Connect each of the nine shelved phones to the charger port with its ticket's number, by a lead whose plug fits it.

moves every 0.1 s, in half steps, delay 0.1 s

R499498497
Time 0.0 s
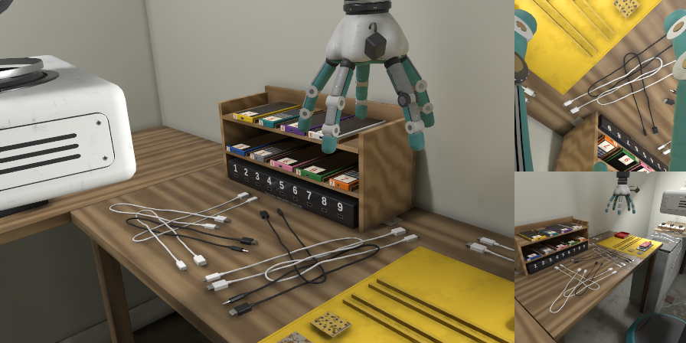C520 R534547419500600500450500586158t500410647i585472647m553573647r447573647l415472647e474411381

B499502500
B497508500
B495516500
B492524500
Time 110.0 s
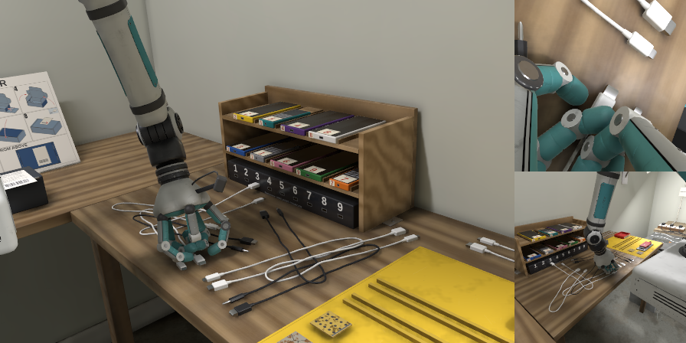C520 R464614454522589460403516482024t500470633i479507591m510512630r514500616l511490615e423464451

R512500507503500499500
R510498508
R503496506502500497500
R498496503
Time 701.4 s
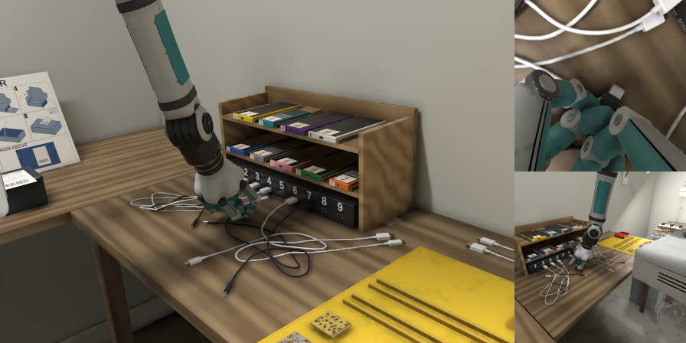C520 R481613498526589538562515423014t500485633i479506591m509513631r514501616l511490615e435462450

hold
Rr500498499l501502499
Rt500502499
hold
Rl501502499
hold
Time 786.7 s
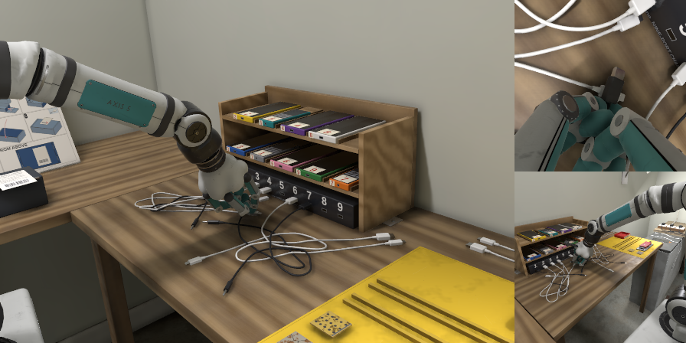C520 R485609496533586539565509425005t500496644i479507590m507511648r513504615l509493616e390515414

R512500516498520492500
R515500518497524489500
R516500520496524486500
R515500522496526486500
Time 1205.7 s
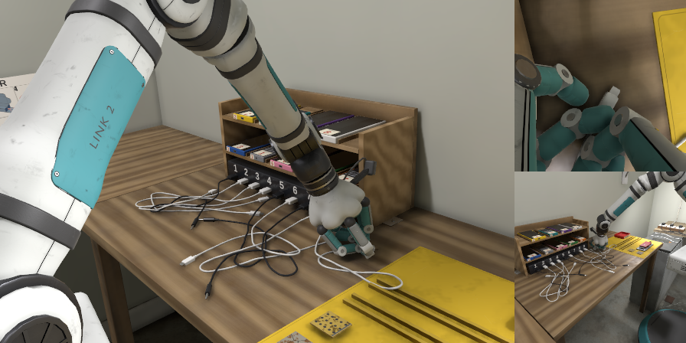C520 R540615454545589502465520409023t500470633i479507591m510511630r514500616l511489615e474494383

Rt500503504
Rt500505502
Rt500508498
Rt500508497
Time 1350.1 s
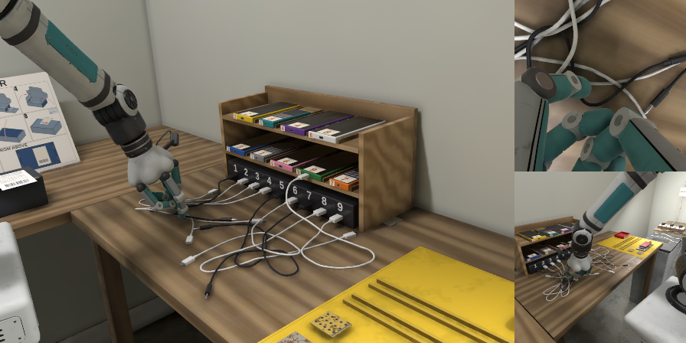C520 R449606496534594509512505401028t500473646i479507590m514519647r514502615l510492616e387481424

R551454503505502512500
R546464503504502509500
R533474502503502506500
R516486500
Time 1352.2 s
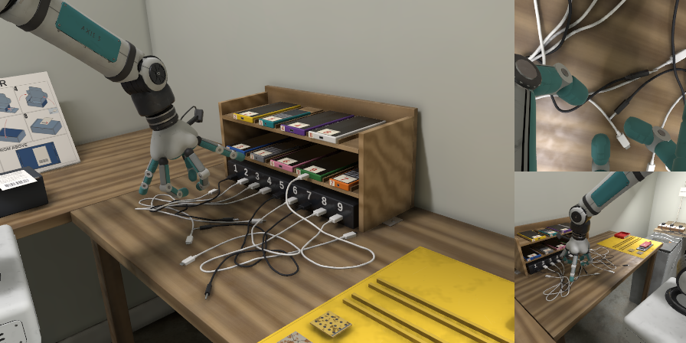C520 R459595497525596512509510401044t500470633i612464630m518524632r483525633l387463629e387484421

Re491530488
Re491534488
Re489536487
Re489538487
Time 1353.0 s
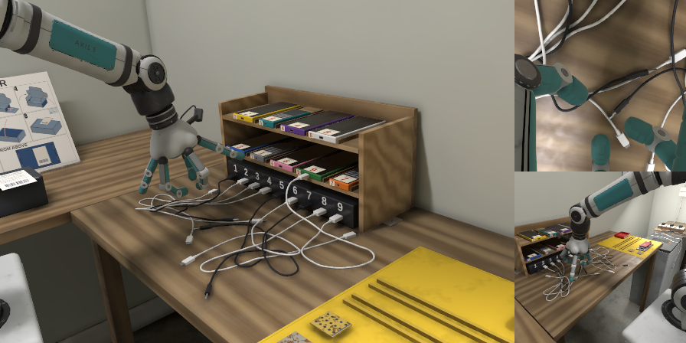C520 R459595497526596512509510401044t500470633i612464630m518524632r483525633l387463629e383500415

Re493538492
Re493538492
Re495538493
Re494538494
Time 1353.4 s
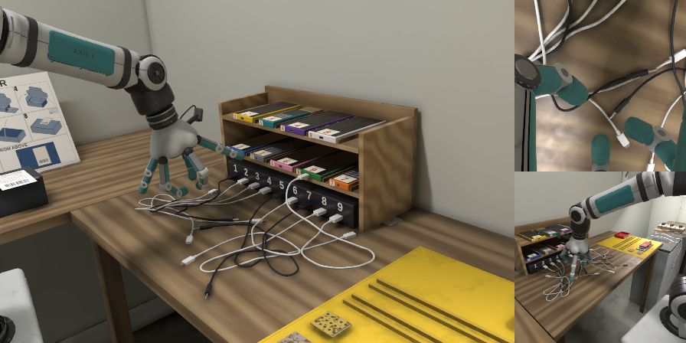C520 R459595497526596512509510401044t500470633i612464630m518524632r483525633l387463629e381508413

R501500498e496538495
Re497532496
Re497524496
hold
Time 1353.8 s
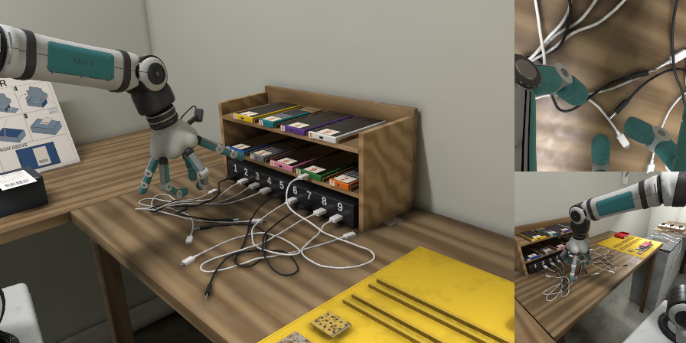C520 R459595497525596512509510401044t500470633i612464630m518524632r483525633l387463629e380515412

R499500497e500510500
hold
hold
hold
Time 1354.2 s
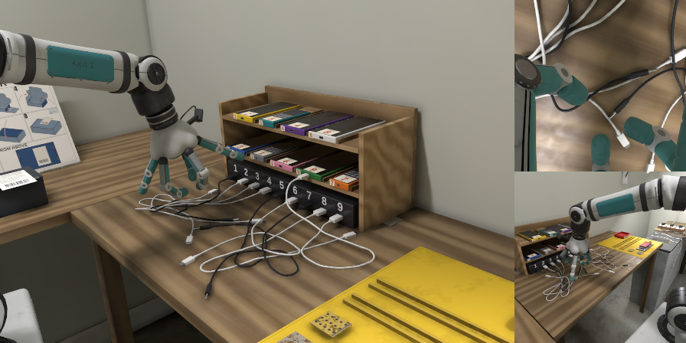C520 R459595497525596512509510401044t500470633i612464630m518524632r483525633l387463629e380516412

hold
Ri504499495r504494503l501500500
Ri494502505l511503508
Ri485505512r503496504l521507515
Rr499500505l521507514
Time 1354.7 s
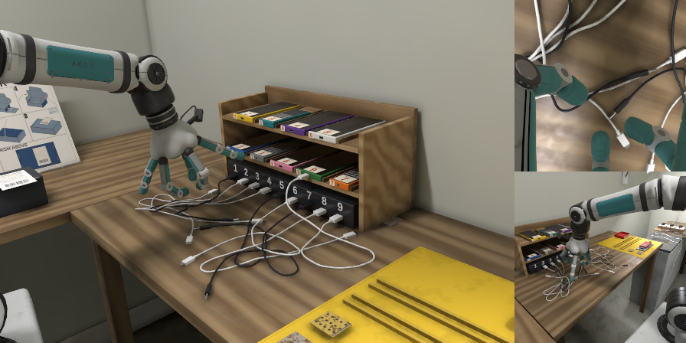C520 R459595497525596512509510401042t500470633i611464631m518524632r485521635l390464631e380516412

Ri479507513r498503505l522507512
Ri478507511r497504505l523507509
Ri477507510r497505505l523508508
Ri476508508r496505505l524508506
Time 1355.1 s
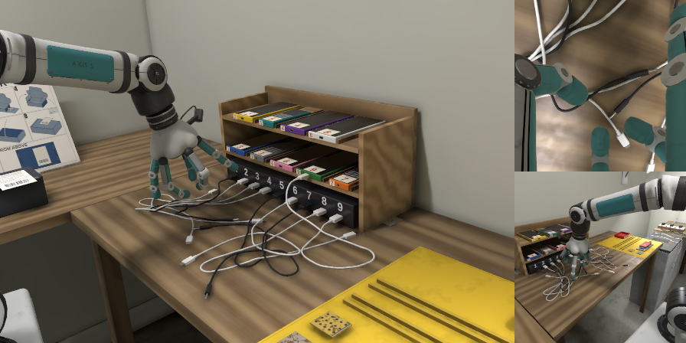C520 R459595497525596512509510401043t500470633i586472648m518524632r484523641l416473647e380516412

Ri476508505r497504504l524508503
Ri475508503l524508501
Ri475508501l519506499
Ri475508499l515505498
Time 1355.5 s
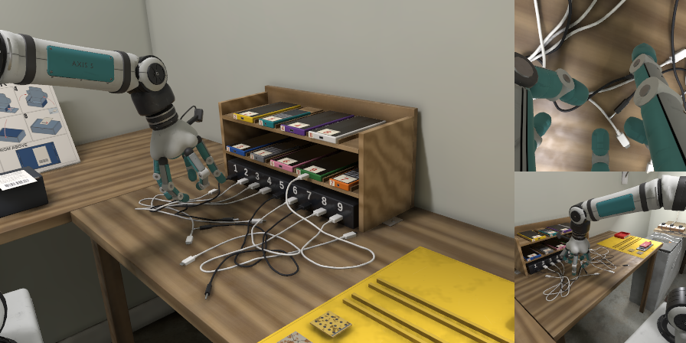C520 R459595497525596512509510401047t500470633i552483658m518524632r480528646l445482653e380516412

R502500497i475508496l511503497
R507506492502504497500i476508494l509503497
R514512487506510494500i477508493l507502496
R521520482508514490500i480506492l506502497
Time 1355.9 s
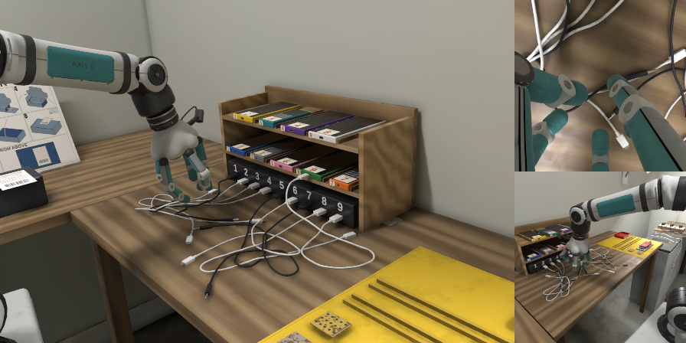C520 R460596497527596512508510401047t500470633i520494655m518524632r480528647l462487650e380516412

R529526477509518489500i486504493l503501498
R532528475508520486500i493502496
R531528476508520486500i495502496
R524522481507516488500i495502495
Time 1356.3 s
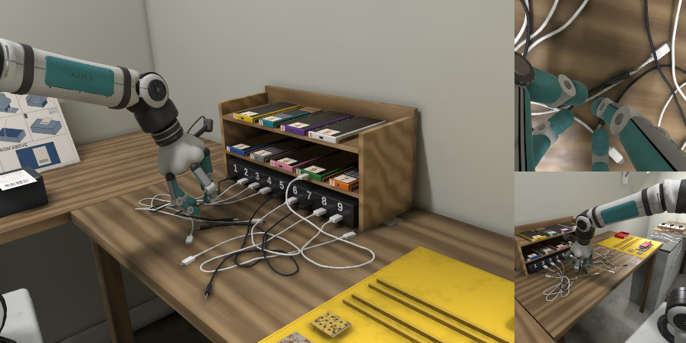C520 R466601493536592513496516401047t500470633i500500646m518524632r480528647l467489647e379516411

R518516485505510491500i495502495
R509508491503506495500i494502495
Ri494502494
Ri494502494
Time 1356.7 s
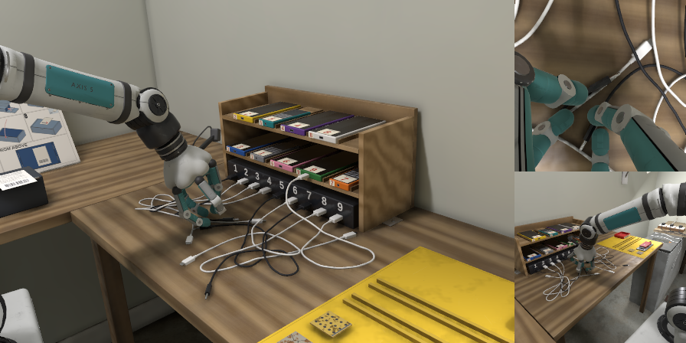C520 R471605490543589513488520403047t500470633i493502640m518524632r480528647l467489647e379516410

Ri496501494
Ri496501494
Ri496501494
Ri496501493
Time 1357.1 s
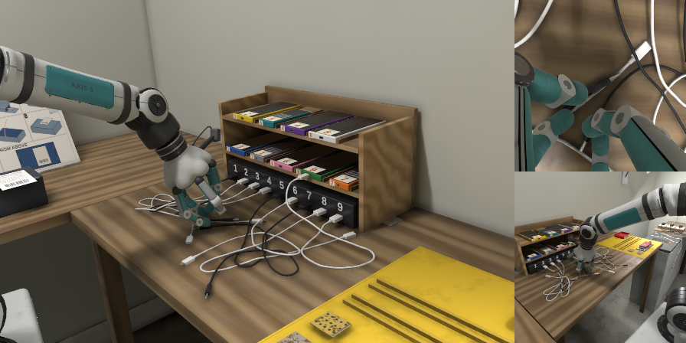C520 R471605490543589513488520403047t500470633i487504632m518524632r480528647l467489647e379516410

R499498497i497501493
Ri497501493
Ri497501493
Ri497501492
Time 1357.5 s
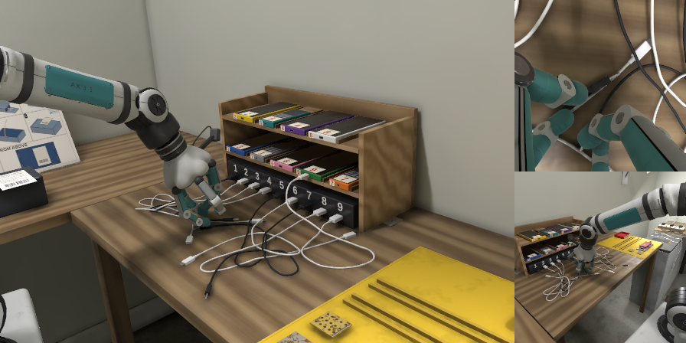C520 R470605490543589513488520403047t500470633i483505624m518524632r480528647l467489647e379516410

Ri498501492
Ri498501493
Ri499501493
Ri499500492
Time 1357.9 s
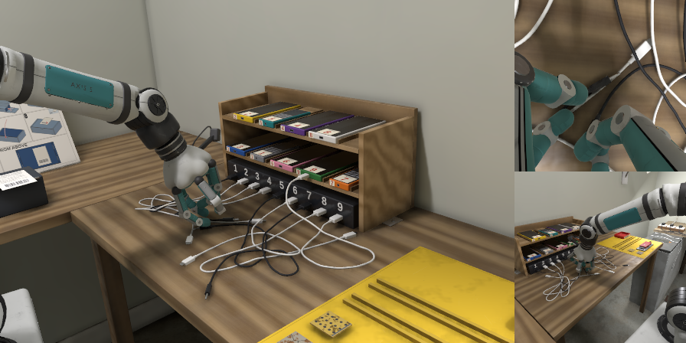C520 R470605490543589513488520403047t500470633i480507614m518524632r480528647l467489647e379516410

Ri499500493
Ri500500493
Ri500500493
Ri500500493
Ri501500493
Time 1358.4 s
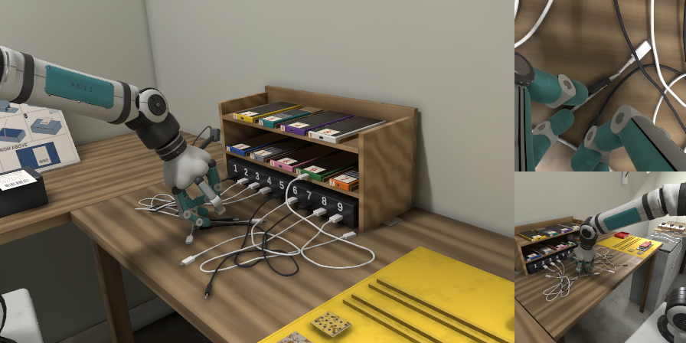C520 R470605490543589513488520403047t500470633i479507604m518524632r480528647l467489647e379516410

Ri501500493
Ri501500493
Rr504495500l506502500
Rr506492501l510503502
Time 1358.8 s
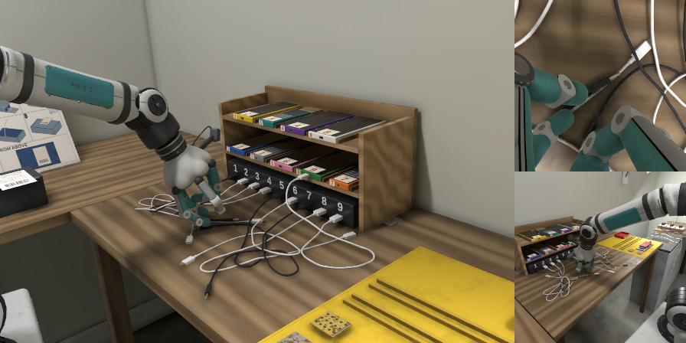C520 R470605490543589513488520403047t500470633i480507595m518524632r480528647l467489647e379516410

Rr511484493l519506493
Rr512483490l520507490
Rr512483489l520507489
Rr511485487l518506487
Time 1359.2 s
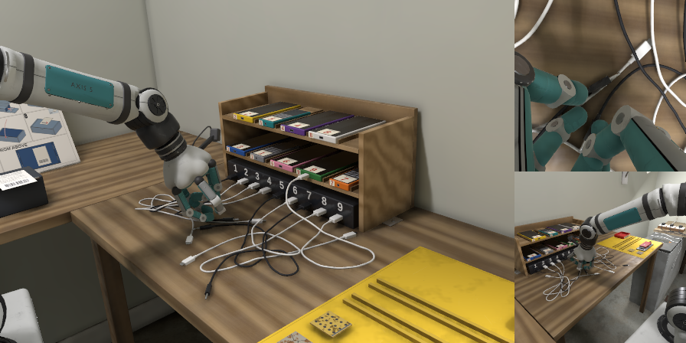C520 R470605490543589513488520403034t500470633i480507593m518524632r492512640l487496640e379516410

Rr510486486l517506486
Rr508485485l516507485
Rr506485484l514509484
Rr504485484l513510484
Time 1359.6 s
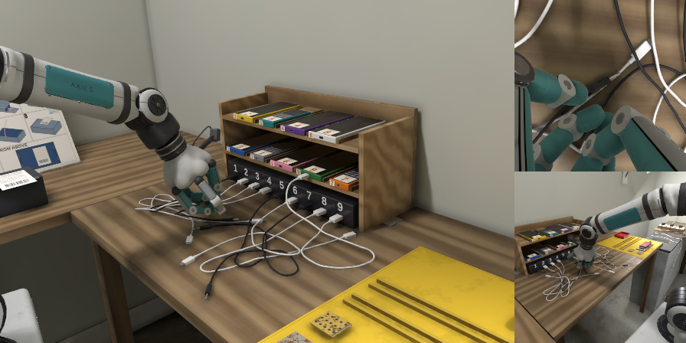C520 R470605490543589513488520403028t500470633i480507593m518524632r504505631l501495631e379516410

Rr503484484l512511484
Rr501484484l511512483
Rr500484483l510512483
Rr499484483l509513483
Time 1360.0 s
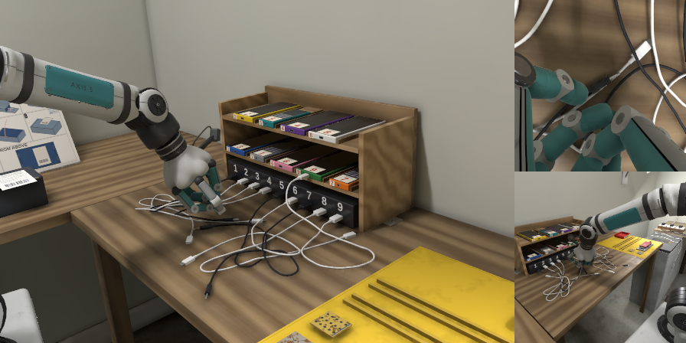C520 R470605490543589513488520403032t500470633i480507593m518524632r511502623l508493624e379516410

Rr499484483l509513483
Rr498484483l508513483
Rl508514483
Rr497484483l508514483
Rl507514483
Rr497484483
Rl507514483
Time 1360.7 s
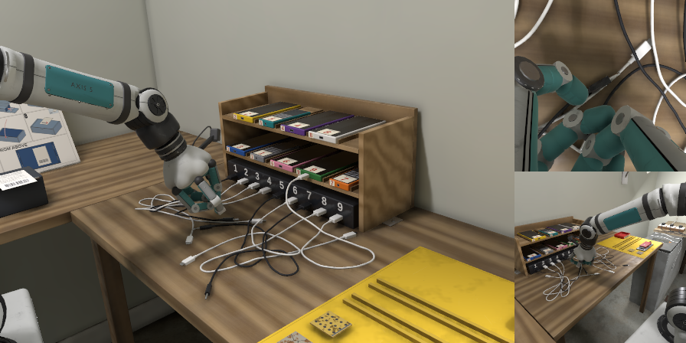C520 R470605490543589513488520403034t500470633i480507592m518524632r514502617l511491617e379516410

hold
Rr497484483l507514483
Rr497486486l506512486
Rr498487488l505512487
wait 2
Rm496494502
hold
Rm494492499
Rm492489492
Rm492489491
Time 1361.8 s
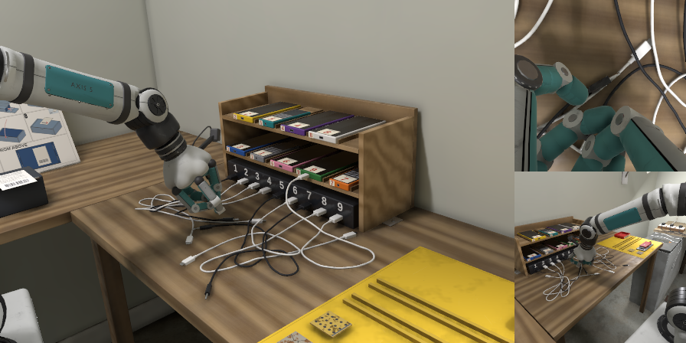C520 R470605490543589513488520403029t500470633i480507592m514519634r514502617l511491617e379516410

Rm493490491
Rm493490490r497488488l505511488
Rm492491490
Rm492491490r497488488l505511488
Rm492491490r497488488l505511488
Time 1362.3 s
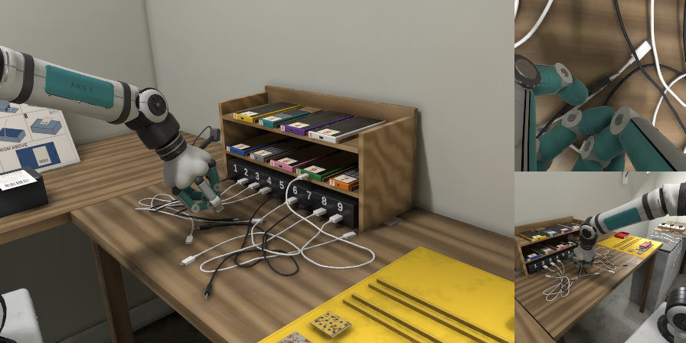C520 R470605490543589513488520403023t500470633i479507591m510511630r514501615l511490616e379516410

Rr497488488
Rm492491490r497488488l505511488
R501500498m496496495r499494494l503506494
R508510502498502499500m496496495
R515520506497504498500i501500503
R517528510497504498500
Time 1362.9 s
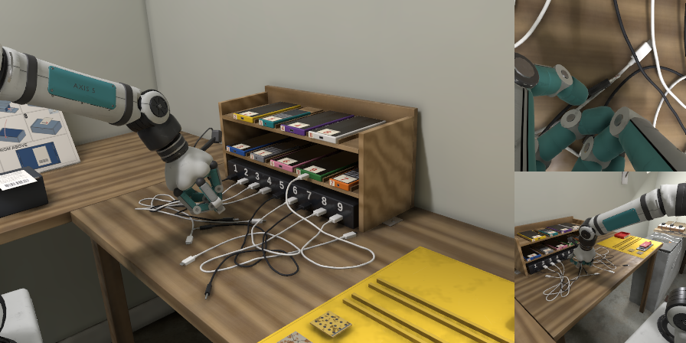C520 R472607490544589512487519403023t500470633i479507590m509511630r514501615l510490615e379516411

R517532510497504498500m496496495
R513528505
R505518503
R502508505500500500500
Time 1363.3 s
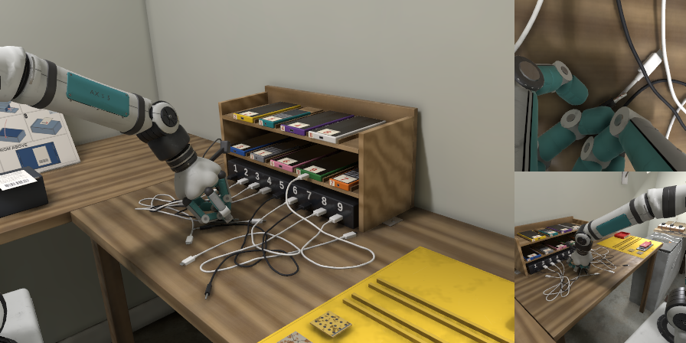C520 R475613493545589509485517403023t500470633i479507590m509511630r514501615l510490615e385517417

R503504511
R507500513
R506498515
R503498515
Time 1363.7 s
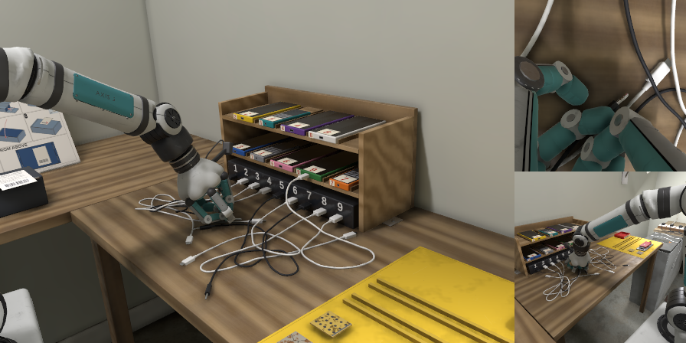C520 R476614496545589509485517403023t500470633i479507590m509511630r514501615l510490615e387517420

R501500514500498500500
R500500516500496500500
R499500518502496501500
R499500513502496501500
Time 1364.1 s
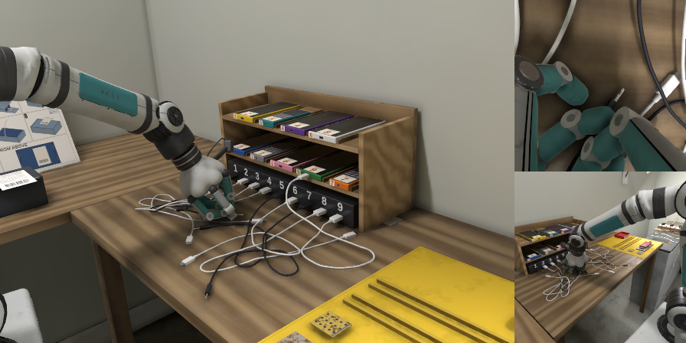C520 R476614499544589509487517402023t500470633i479507590m509511630r514501615l510490615e388518422

R501498507
R500498504
hold
hold
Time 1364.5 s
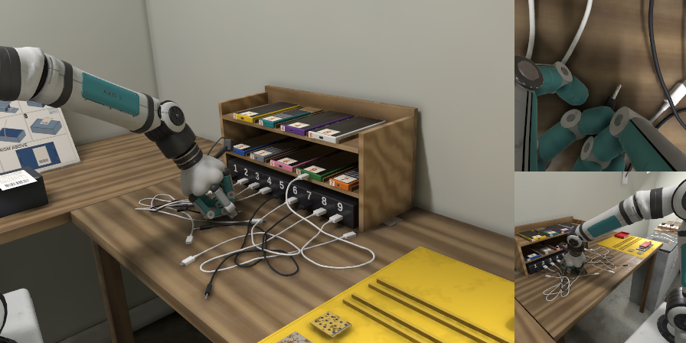C520 R476615502544589510488517402023t500470633i479507590m509511630r514501615l510490615e389518423

hold
R501498494503500499500
R504500493507498499500
hold
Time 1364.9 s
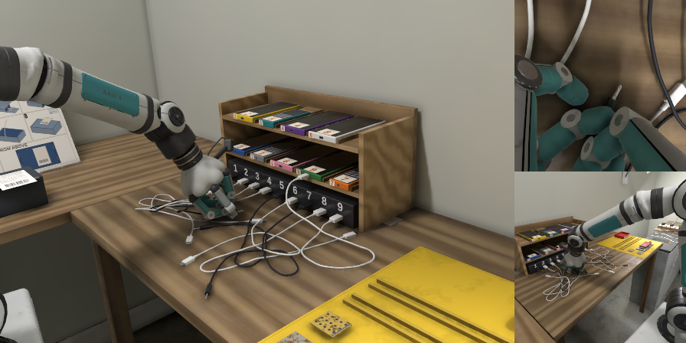C520 R476615501544589512488519402023t500470633i479507590m509511630r514501615l510490615e389518423

hold
hold
hold
hold
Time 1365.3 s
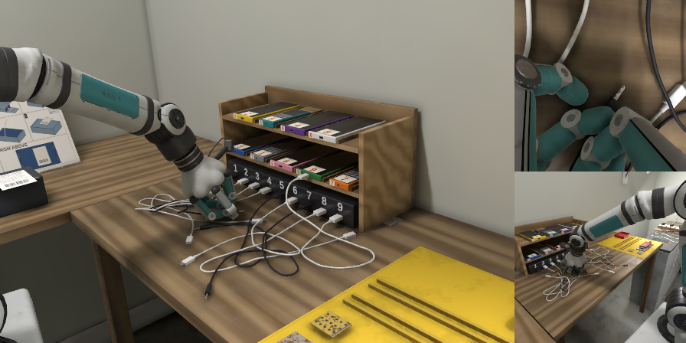C520 R477615501544589513489520403023t500470633i479507590m509511630r514501615l510490615e389518422

Rt500505502
Rt500504504
Rt500504504
R499498497t500506501
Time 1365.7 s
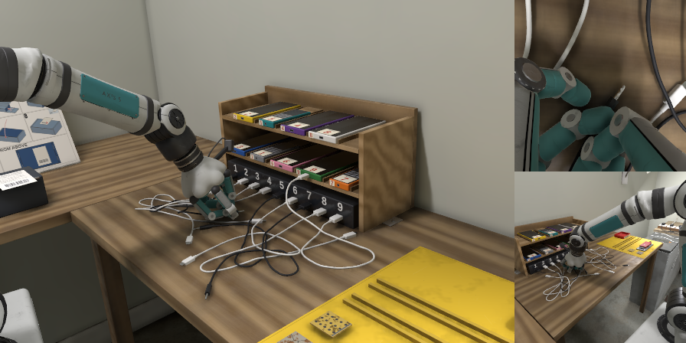C520 R477615501544589514489520403020t500474636i479507590m509511630r514501615l510490615e388518422

Rt500510497
Rt500511495
Rt500508496
Rt500505497
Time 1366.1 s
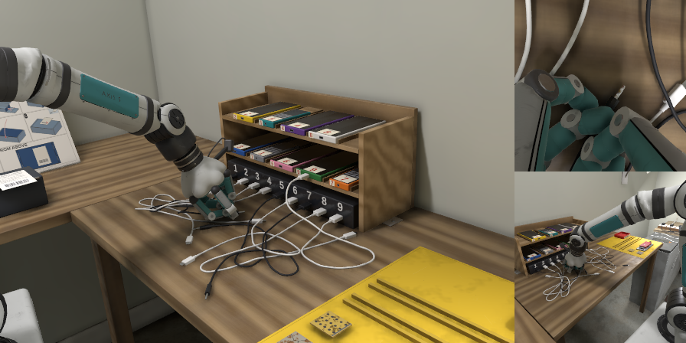C520 R477615501544589513489520403013t500484633i479507590m509511630r514501615l510490615e388518422

Rt500502499
hold
hold
R499500497
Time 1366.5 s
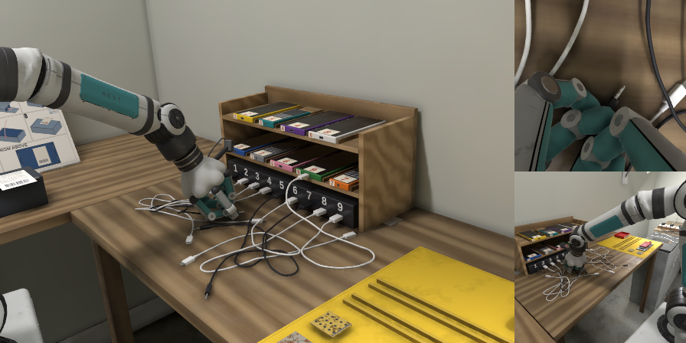C520 R477615501544589513489520403012t500486632i479507590m509511630r514501615l510490615e388518422

Rt500501499
R499500497
hold
R498500499
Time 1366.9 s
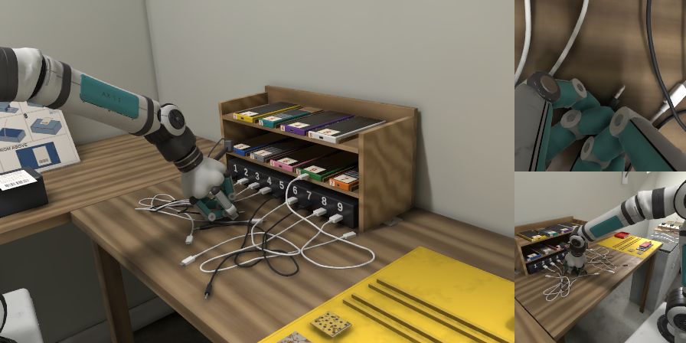C520 R477615501544589513489520403012t500486632i479507590m509511630r514501615l510490615e388518422

hold
R499490497
R499478497
R501472498
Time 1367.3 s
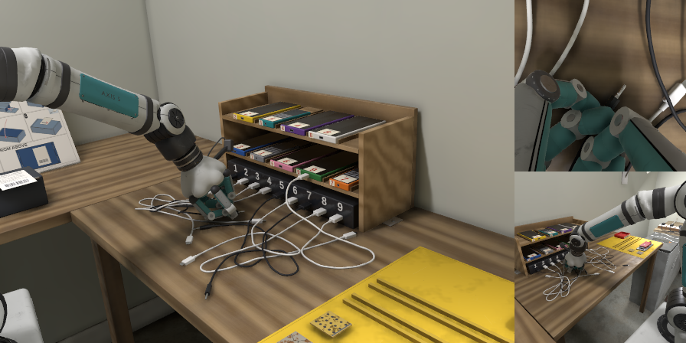C520 R476614501544589513489520403012t500486632i479507590m509511630r514501615l510490615e388518422

R501474498
R501484498
hold
hold
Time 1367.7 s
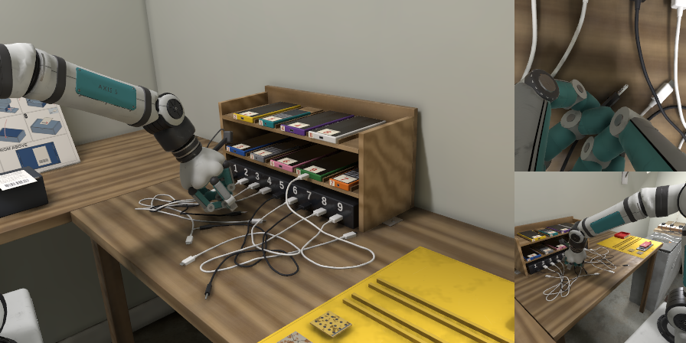C520 R477610501544589513489520403012t500486632i479507590m509511630r514501615l510490615e387517420

hold
Rt500502499
hold
hold
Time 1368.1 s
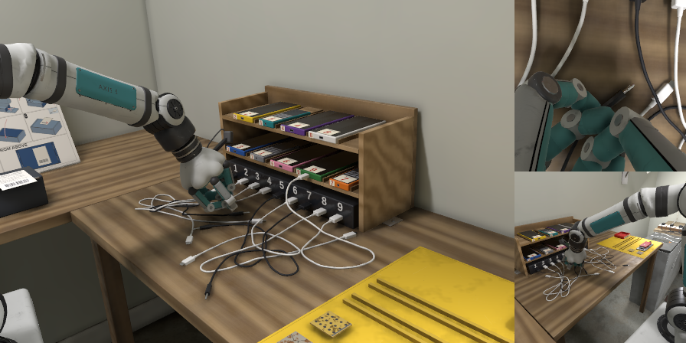C520 R477610501544589513489520403012t500486632i479507590m509511630r514501615l510490615e387517420

hold
hold
hold
hold
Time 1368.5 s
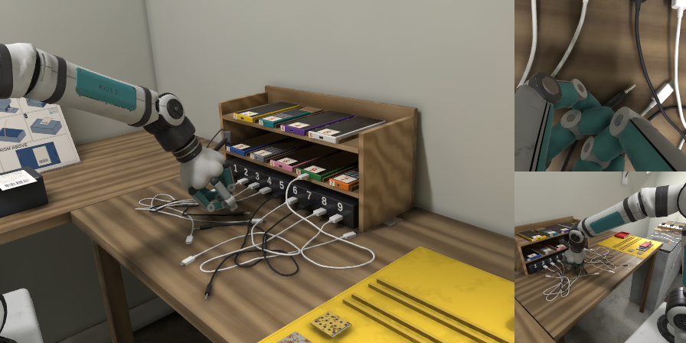C520 R477610501544589513489520403011t500487632i479507590m509511630r514501615l510490615e387517420

Rt500495501
hold
Rt500495500
Rt500495500
